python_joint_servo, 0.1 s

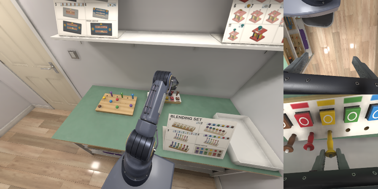R joints 90 43 -12 63 45 31 -55, 38 -865 921, 16 -50 -85, 95 30 0, 26. L joints -7 -8 7 127 -20 67 23, 278 208 1109, 0 0 -100, 0 100 0, 110. Torso joints 590. Base. Head -67 46. Camera 2 -77 1606, 27 -64 -72, -92 -39 0
right.servo_j([1.572, 0.756, -0.209, 1.103, 0.794, 0.533, -0.967])
right.gripper.move(0.026)
left.servo_j([-0.127, -0.141, 0.119, 2.221, -0.350, 1.172, 0.399])
left.gripper.move(0.110)
torso.move(0.590)
base.move(0.000, 0.000, 0.000)
head.move(-1.171, 0.797)

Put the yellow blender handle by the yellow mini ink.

right.servo_j([1.575, 0.767, -0.202, 1.101, 0.797, 0.524, -0.974])
right.gripper.move(0.016)
head.move(-1.169, 0.797)
